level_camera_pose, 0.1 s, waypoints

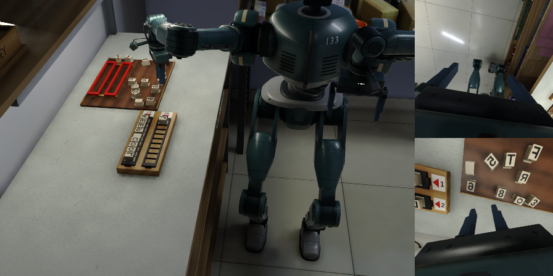R -181 873 1465, -1 100 -1, -32 1 95, 34. L 378 721 1015, 0 100 0, -98 0 19, 110. Base. Camera 1790, -1 62 79, 100 1 0
R455718616499600499468501595034 L595680504500600500402500519110 B500500500

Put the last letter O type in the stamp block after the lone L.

R454719625499600500489500599034
